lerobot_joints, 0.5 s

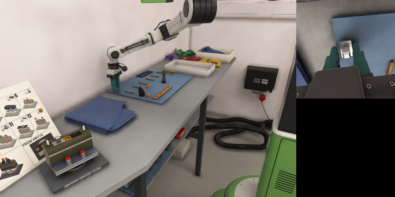R joints 50 71 -108 93 70 -74 43, 861 -76 895, 0 0 -100, 10 -99 0, 29. Torso joints 551. Base. Camera 36 898 1397, 47 -77 -42, -86 -51 -3
{"j1.pos": 50.2, "j2.pos": 71.4, "j3.pos": -108.1, "j4.pos": 93.1, "j5.pos": 69.5, "j6.pos": -74.2, "j7.pos": 42.9, "grip.pos": 30, "t1.pos": 550.9, "forward.pos": 0.0, "left.pos": 0.0, "turn_left.pos": 0.0}

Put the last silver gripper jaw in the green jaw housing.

{"j1.pos": 50.3, "j2.pos": 71.5, "j3.pos": -108.1, "j4.pos": 93.3, "j5.pos": 69.5, "j6.pos": -74.3, "j7.pos": 42.9, "grip.pos": 0, "t1.pos": 550.9, "forward.pos": 0.1, "left.pos": -0.1, "turn_left.pos": 0.0}
